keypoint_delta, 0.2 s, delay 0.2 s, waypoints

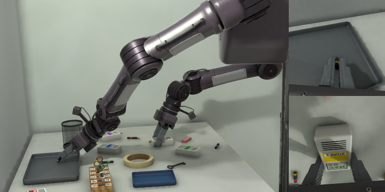R 24 518 1589, -44 89 -9, 19 -1 -98, 44. L -293 497 1422, -76 62 19, 24 0 97, 7. Base. Camera 535, -1 21 98, 100 4 0

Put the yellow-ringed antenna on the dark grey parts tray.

R500500500497502522506501475 L500499499506501520496501480 B500500500
